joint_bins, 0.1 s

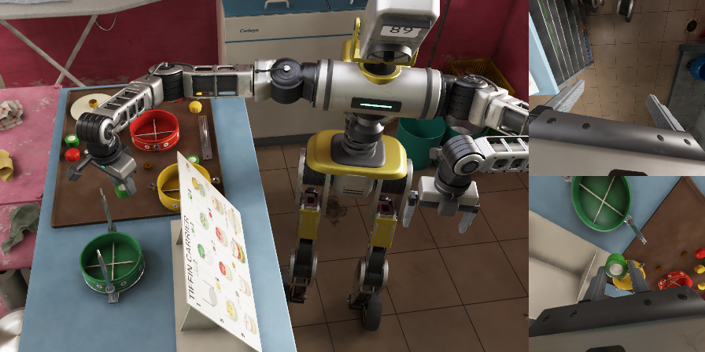R joints 69 84 -52 74 -93 115 18, 333 -574 227, -15 9 -98, -48 -88 0, 37. L joints 107 41 -88 113 -73 97 -107, 379 137 266, 0 0 -100, 0 100 0, 110. Torso joints 470. Base. Camera 1161 -170 1189, -68 -6 -73, -12 99 3

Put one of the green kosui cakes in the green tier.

147 122 110 118 126 128 124 84 128 128 127 128 128 128 128 255 128 128 128 128
